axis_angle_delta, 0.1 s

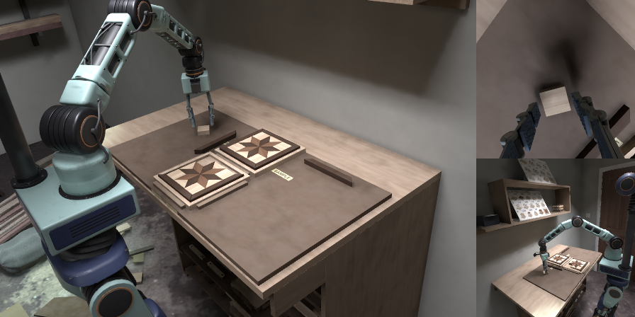R 555 316 64, 0 -1 -100, 82 -57 1, 55. Base. Camera -188 -957 736, 49 71 -50, 78 -61 -10

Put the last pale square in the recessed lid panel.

position: 0.0 0.0 -1.1
base: 0.0 0.0 0.0
